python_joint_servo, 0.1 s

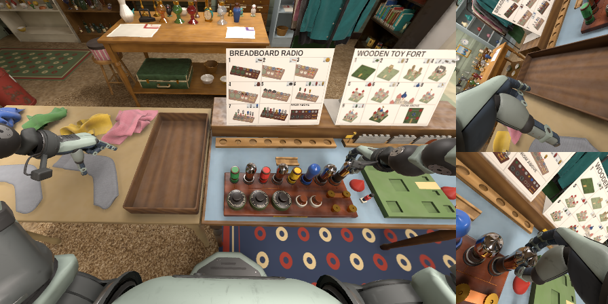R joints 159 34 -23 122 3 10 -27, 444 -407 899, 0 0 -100, 97 -25 0, 32, tips 13 17 104, 21 62 106, 5 61 105, -8 35 47. L joints 151 9 -58 118 -62 -18 -54, 402 387 975, 0 0 -100, -86 50 0, 61, tips 12 11 103, 13 -89 104, 5 -36 62, -9 -34 55. Torso joints 671. Base. Camera 126 12 1396, 59 0 -80, 2 -100 1
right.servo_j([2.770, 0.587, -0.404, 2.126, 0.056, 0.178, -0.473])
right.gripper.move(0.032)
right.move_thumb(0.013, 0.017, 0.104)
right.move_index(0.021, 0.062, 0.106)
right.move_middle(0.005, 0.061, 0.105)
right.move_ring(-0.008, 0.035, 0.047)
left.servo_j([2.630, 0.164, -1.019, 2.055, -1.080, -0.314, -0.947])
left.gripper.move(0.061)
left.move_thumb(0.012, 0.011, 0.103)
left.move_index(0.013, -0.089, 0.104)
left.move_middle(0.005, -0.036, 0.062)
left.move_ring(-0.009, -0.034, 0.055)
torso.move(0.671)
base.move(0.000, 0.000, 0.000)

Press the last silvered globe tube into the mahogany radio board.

right.servo_j([2.769, 0.587, -0.404, 2.126, 0.056, 0.179, -0.472])
right.gripper.move(0.017)
right.move_thumb(0.014, 0.034, 0.101)
right.move_index(0.019, 0.052, 0.104)
right.move_middle(0.005, 0.053, 0.103)
right.move_ring(-0.008, 0.035, 0.048)
left.move_index(0.013, -0.090, 0.104)
